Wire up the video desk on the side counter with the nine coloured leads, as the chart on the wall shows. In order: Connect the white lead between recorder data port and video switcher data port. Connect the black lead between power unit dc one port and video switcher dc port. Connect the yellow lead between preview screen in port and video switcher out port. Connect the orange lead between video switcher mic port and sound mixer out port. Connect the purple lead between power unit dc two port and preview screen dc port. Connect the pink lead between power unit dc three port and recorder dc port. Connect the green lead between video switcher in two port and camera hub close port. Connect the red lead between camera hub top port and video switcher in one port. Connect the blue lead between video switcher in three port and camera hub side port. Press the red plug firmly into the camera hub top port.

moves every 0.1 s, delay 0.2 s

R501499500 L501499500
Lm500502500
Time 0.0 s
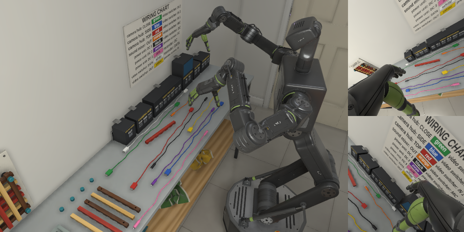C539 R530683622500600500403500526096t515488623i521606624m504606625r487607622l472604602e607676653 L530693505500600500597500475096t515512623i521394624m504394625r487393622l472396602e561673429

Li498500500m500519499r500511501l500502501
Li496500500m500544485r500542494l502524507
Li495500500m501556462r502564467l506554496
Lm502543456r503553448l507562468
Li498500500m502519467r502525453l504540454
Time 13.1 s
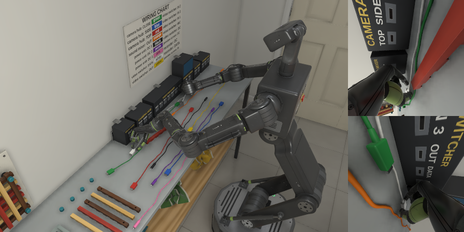C539 R521770643550566556426500567012t514527624i515566626m506544574r490540566l479539560e588721619 L446770516461566436585500448011t515472624i516435625m506456573r490459565l479461559e515718466

L499498496
Rt502499500 L497499493
Ri500501499 L495499490
L495499490
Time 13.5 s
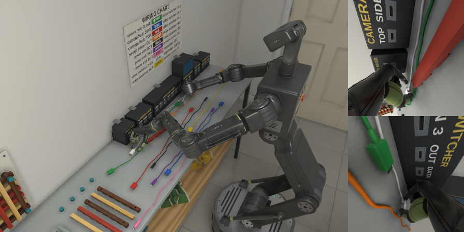C539 R521770643550566556426500567012t515528625i515566626m506544574r490540566l479539560e588721619 L445770514461566436586500448015t515474624i515432625m506456574r490460566l478461559e515717465

L496499491
Rt502499499 L498500494
L500501498
hold
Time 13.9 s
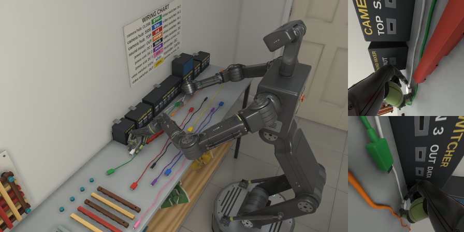C539 R521770643550566556426500567013t514527625i515566625m506544575r490540566l479539560e588721619 L443770510461566436586500448014t515473624i515432625m506456574r490460566l478461559e515717462

Rt502500500 Li500501500
Rt501506499i501494499m500500498r500500499l500500499
Rt502513497i502488497m500500497r500500497l501500497 Lt502500500
Rt502520494i503481494 Lt502495500i501506500
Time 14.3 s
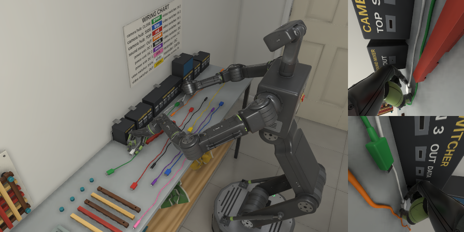C539 R521770643550566556426500567012t515528624i515566625m506544574r490540566l479539560e588721619 L442770510461566436586500448014t514473624i515433625m506456574r490460566l478461559e515717462

R502500501t503523492i504478491m500500497r500500497 L500499500t501495500
Rt502521492i504478491m500500497r500500497l501500497 L499499499
R503500501t502521492m500500497 Lt501496500i501507500
Rt502521492i502478491m500500497r500500497 L500500499t500496500
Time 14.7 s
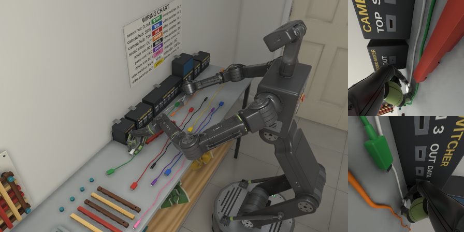C539 R521770643550566556426499567003t516535622i517561624m506544571r490540563l479539557e588721619 L442770510461566436586500448009t515470624i515436626m506456574r490460566l478461559e515717462

Rt503521492m500500497r500500497l500500498 Lt500496500i500507500
Rt505521492i501476490m500500497l500500498 Lt501495499i501507498
Lt502484494i503517493m500500497r500499498l501500498
Rt505522491i504477490m500500497r500501498l500501498 Lt503474489i505526487r500500497
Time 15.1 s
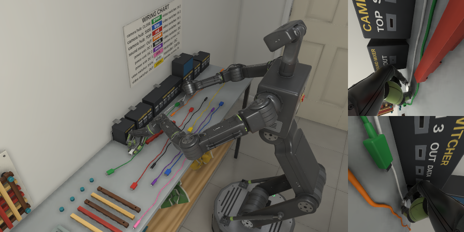C539 R522770644550566556426499567002t514535623i516561624m506544567r490540559l479539553e589721620 L442770510461566436585501448006t515469625i515440627m506456574r490460566l478461559e515717462

L502500500t503472488i505527487m500500497l501500497
R501500500 Lt503472488i505528487m500500497r500500497
Rt504523491m500501498r500501499l500501499 Lm500500497r500500497l500500498
Lt504473489m500500497l500500498
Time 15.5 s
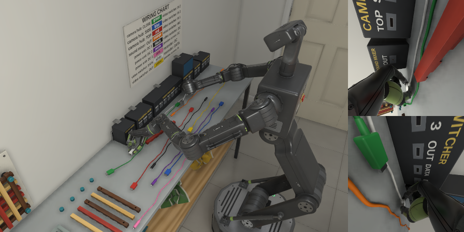C539 R522768645550566556426498568002t514535623i523559624m506544564r490541557l479540552e589721620 L442770509461566436586501448003t514466624i516441626m506456571r491460563l479461557e515717462

Rt507523491r499501499 Lt505473489m500500497r500500497l500500498
Rt509523491i496478490r499501499l500501500
Lm500500497r500500497l500499498
Rt511523490r500501499
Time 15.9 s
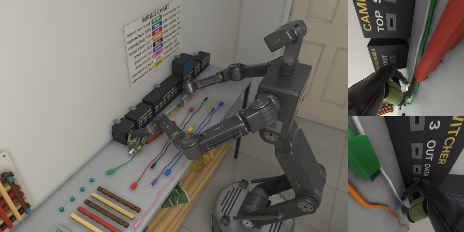C539 R522768644550566556426498568001t512535623i523559624m506545562r490542556l478541551e588721620 L442770509461566436586501448003t514466624i517441626m506456567r491460560l479461554e515717462

Lm500500497r499499498l500499498
hold
hold
Ri500478490 Lt506472488m500499499r500499499l500499499
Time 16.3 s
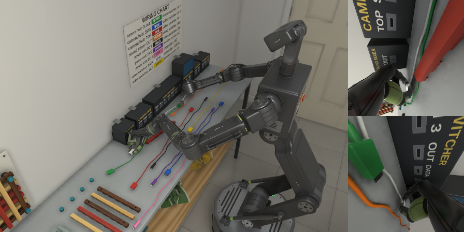C539 R522769644550566556426499567003t518534623i520559624m506545562r490543556l478542551e588721620 L442770509461566436586501448003t514467624i517441626m506456564r490460557l479459552e515717462

hold
R501500500 L501499500
R502496500t505524490i504480491 L501496500i504527487r500498499
R501487499 L502487501500501500500
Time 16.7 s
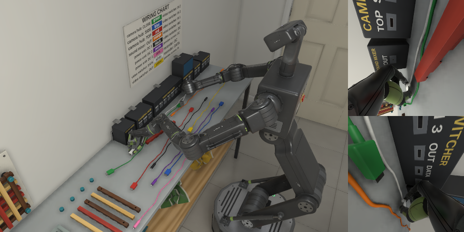C539 R522769644550566556426500567003t518534623i516560624m507545562r490543556l478542551e588721619 L442770509461566436586501448004t515467624i517441626m507455563r490459556l478458551e515717462

R500476497500499500500 L503474503t505476491i503524490
R501465493500496500500t500515495i499485494r500501500e500484511 L506463504500504500500t504485495i501516494m500500499
R502456490500493500500t499508498i496491497e502480515 L510455505500507500500t504488496i501513495
R503454488500489500500t499509497i498490496 L514451509500511501500
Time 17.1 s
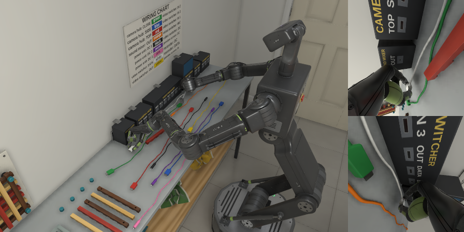C539 R521763643550566556425500566003t521535623i520561625m507545562r490543556l478542551e589719621 L442763510460566437585500447004t515467624i517441626m507455563r490457556l478458551e515715461

R505456488501485500500t500513496i501488496 L518453514500514501500t502485496i503515495e499480486
R509462492501483500500t499516494i502486495 L523460520500515500500t501482494i503517494e498482492
R513467499500482500500t500518493i503483494 L527466527500516500500t501479493i503520492
R517473506500482499500t500521492i504480492 L531471532499517500500t501477491i503523490
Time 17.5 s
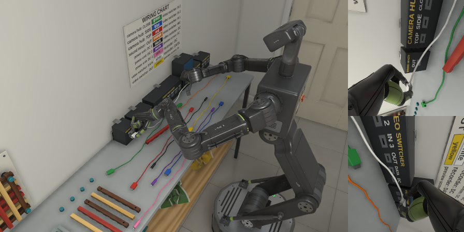C539 R522743638537565566413499550004t521534623i516561624m507545562r490543556l478542551e592711629 L448743515448566445574501432005t517467624i516441626m507455562r490457556l478458551e514707454

R519475511500482500500t500523490i504478490 L533473535499517501500t502480493i503520492
R520477513500482500500i503477490 L534477536500517500500t501487496i501514495
R521477513500481500500t499521492i503478491 L534477536500517500500t503488496
R521478513500481500500t499518494i503481493 L534477536500517500500e494492514
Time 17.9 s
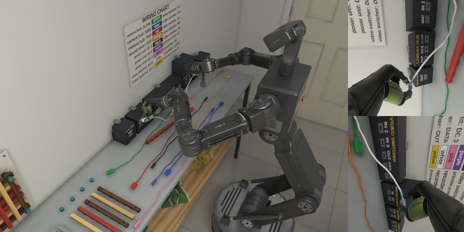C539 R529731641517565574403499524003t520535623i516561624m507545562r490543556l478542551e605705640 L461731530436565460554501416004t515466624i520441626m507455562r490457556l478458551e513703453

R520479514500482500500t499515495i498482493 L534478536500516500500t503487496e493490517
R519482515500483500500t502518493i500480492 L533481537500516499500i502513496
R518485516499484499500t502516494i501483494 L532485539500515498500
R517488517498484499500t503519493i503481493 L532489541500514498500
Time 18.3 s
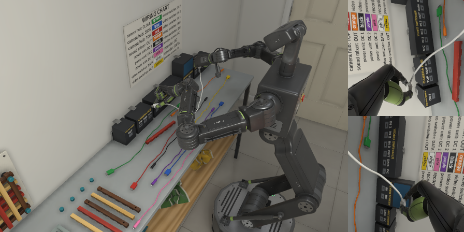C539 R536722647496564577400499495003t517534624i516561625m507545562r490543556l478542551e625700649 L476722547428565477531501405005t516468624i516441626m507455562r490457556l478458551e511699459

R517492517497485499500t503522491i503478491 L531492542500514497500
R517494518497486498500t502524490i504475489 L530494542500514497500
R516494519497486498500 L531495543500513497500e498496535
R515494518497485499500t503525489i501474488 L531495543500513497500
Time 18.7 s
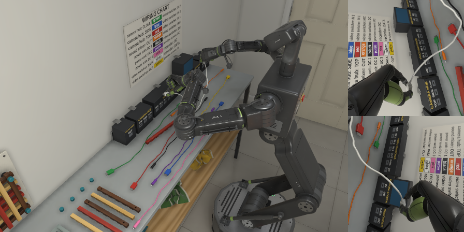C539 R543718654479566572404501472003t518535623i519561625m507545562r490543556l478542551e644695652 L489718566427568493509500400005t517467624i516441626m507455562r490457556l478458551e508698472

R516494518497485499500i503475489 L530494542500513497500
R516494518498486498500 L530494542500514496500
R515494518498486498500 L530494542500514496500t501485495i502515494m500500501
R515494518497486499500 L530494542501513497500
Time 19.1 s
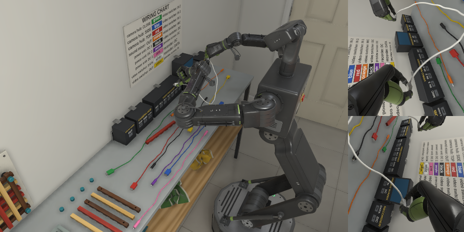C539 R550716664465570562414502449003t518535623i517561625m507545562r490543556l478542551e661690650 L505716589431572508486499401005t517467624i516441626m507455562r490457556l478458551e509696492

R515494519497486499500 L530495542501513497500t501482494i503517493
R513496518498486499500 L528498540500513497500t501479493i503520493e510495532
R511501516499485499500t501521492i502478491 L524501538501513498500t502477491i504522491
R506511514501486501500t501518493i502480492 L516511531502512501500t503474490i505525489
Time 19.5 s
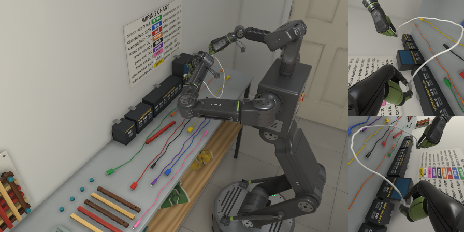C539 R555715671455573552425501434003t518535623i517561625m507545562r490543556l478542551e666689649 L516714606437575520469499405004t516467624i516441625m507455563r490457556l478458551e512696504

R500521512503488504500t500510497i501488496l500500499 L507524523503511504500t503473489i505528487
R495532510505490506500t500510497 L496535515504510506500
R490541508506491507500 L489543510505509507500
R488544507505493506500e487514502 L485546506505507507500t503473488i504528487
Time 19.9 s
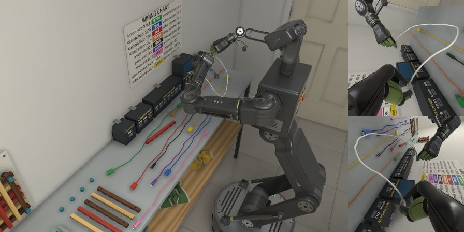C539 R557722677443570543440500420004t517534624i517561625m507545562r490543556l478542551e666690649 L522722620439572533453500412004t516467624i516441626m507455563r490457556l478458551e516698514

R488541507504495505500 L485544506504505506500
R488537507503497503500 L487540506503503504500t504477491i503524490
R489535506 L488536506t504480493i503522491
R490531506 L489532506t504482494i503519493
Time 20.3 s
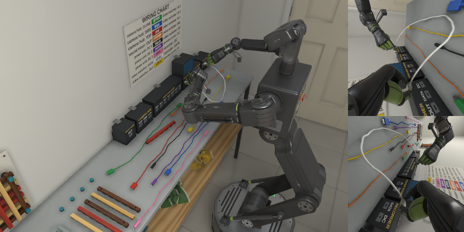C539 R550742681433562541448500414004t517534624i516561625m507545562r490543556l478542550e659699650 L515744625436564543445501417004t515466624i516441626m507455563r490457556l478458551e518712511

R491526505501500500500 L490528505t502488496i501514495m500500499
R493519503 L492521503
R495511501 L495512501t503487496
R498505500 L498506499i502513496
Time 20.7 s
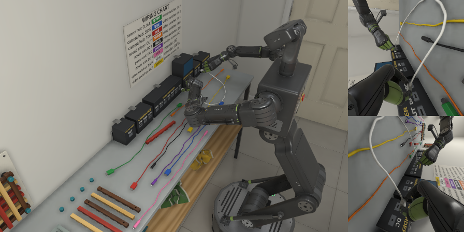C539 R546755684432561541449501414004t517534624i516561625m507545562r490543556l478542550e651706650 L510757628436564543444501417005t515467624i516441626m507455562r490457556l478458551e522717513

hold
hold
hold
hold
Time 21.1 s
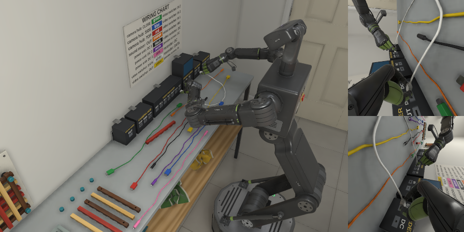C539 R545757685432561541449501414004t517534624i516561625m507545562r490543556l478542550e650707649 L510758628436564543444501417005t516467624i516441626m507455562r490457556l478458551e522717513

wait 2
R500498497 L500498498
R499498497t499512496i501489496l501500501 L500498497
hold
R500498498
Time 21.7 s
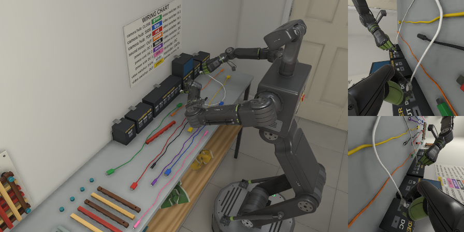C539 R545756684433561541449501414004t517534624i516561625m507545562r490543556l478542550e650707649 L510758628436564543444501417005t516467624i516441626m507455562r490457556l478458551e522717513

Lt500487496i502514495m500500501
hold
hold
hold
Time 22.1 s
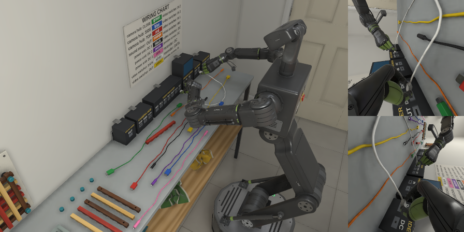C539 R545756684433561541449501414004t515534624i516561625m507545562r490544556l478542551e650707649 L509758628436564543444501417005t515468624i516441626m507455562r490457556l478458551e522717513

hold
hold
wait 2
R498500499500499499500 L498501499499501499500
R496503500500498498500 L495503500497502499500
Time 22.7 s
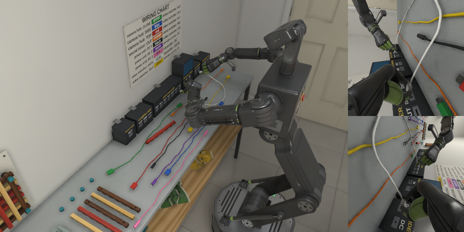C539 R545756684433561541449501414004t515534624i516561625m507545562r490544556l478542551e650707649 L510758628436564543444501417005t515468624i516441626m507455563r490457556l478458551e522717513

R493505501499498496500 L492505501496503499500
R492506501499498495500e479500501 L491505501496503498500e498481510
R492503501499498497500e482499501 L491502501497502499500e499484510
R494500501 L493499501t502485495i503515494
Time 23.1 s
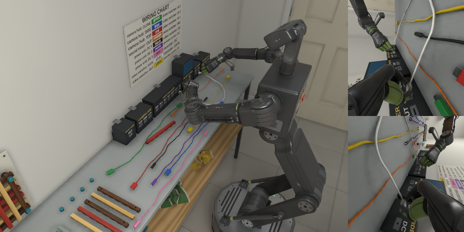C539 R542759685434565538451502413004t515534624i516561625m507545562r490544556l478542551e646708649 L507761628439567542442498419005t515468624i516441626m507455563r490457556l478458551e521714515

R495498501 L496498501t501486496i502513495
R496498502 L496497501
R496498502 L495499501t500483495i502516495
R495499501t502513496i502487496 L495499501t501481493i503518493
